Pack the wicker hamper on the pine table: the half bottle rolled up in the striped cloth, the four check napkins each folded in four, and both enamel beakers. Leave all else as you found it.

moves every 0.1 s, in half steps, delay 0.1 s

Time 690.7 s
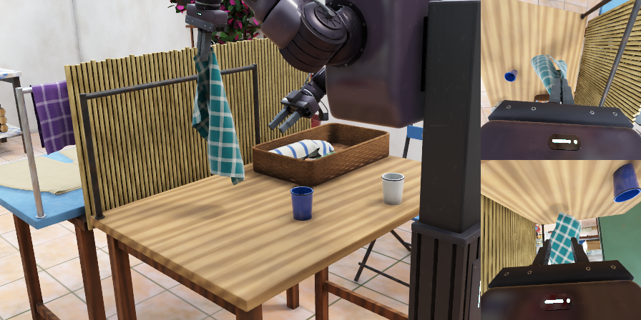C517 R519593633429553454554500416040e635518648 L472538603482598512434479572002e480468521

hold
hold
hold
hold
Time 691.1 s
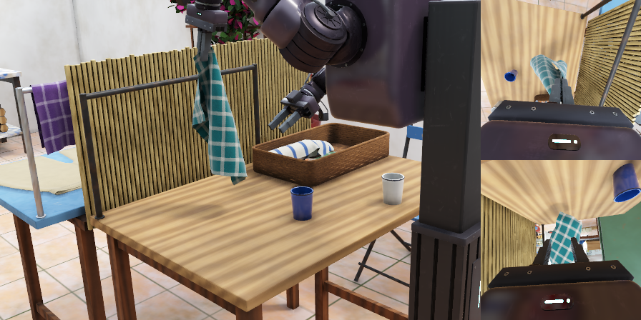C517 R519593633429553454554500416040e635518648 L472538603482598512434479572002e480468521

hold
hold
hold
hold
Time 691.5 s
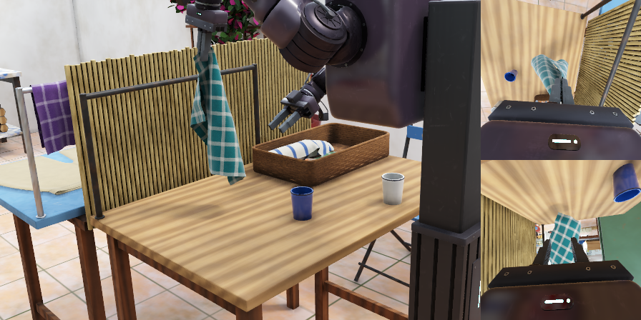C517 R519593633429553454554500416040e635518648 L472538603482598512434479572002e480468521

hold
hold
hold
hold
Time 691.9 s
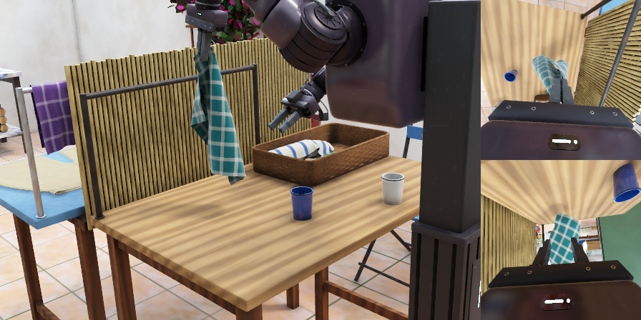C517 R519593633429553454554500416040e635518648 L472538603482598512434479572002e480468521

hold
hold
hold
hold
